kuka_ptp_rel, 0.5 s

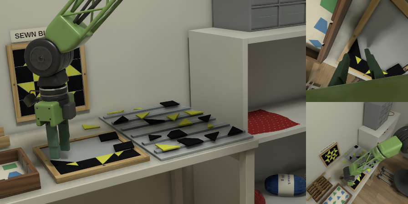R joints -18 54 80 0 46 4, 966 287 37, 0 0 -100, 24 -97 0, 42. Torso joints 607. Base. Camera 241 1071 442, 49 -83 -27, -87 -49 -5

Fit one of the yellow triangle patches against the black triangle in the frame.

PTP_REL {A1 6.44, A2 -1.82, A3 4.23, A4 -0.50, A5 -2.35, A6 -30.19}
